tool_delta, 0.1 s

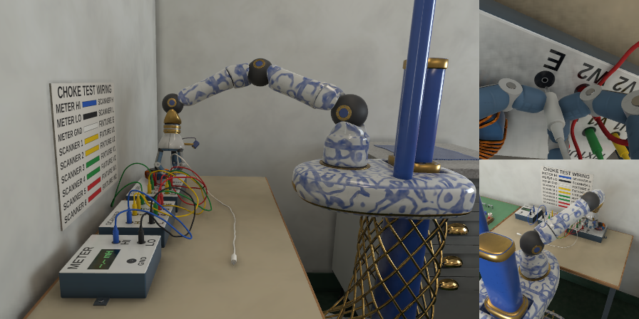R -230 330 1221, 0 98 -21, -4 -21 -98, 6, tips 0 -20 132, 7 3 130, -5 2 130. Base. Camera 1210, 1 21 98, 100 -3 0

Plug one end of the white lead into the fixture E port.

R500500500500500500494t500508495i490495493m509496493 B500500500
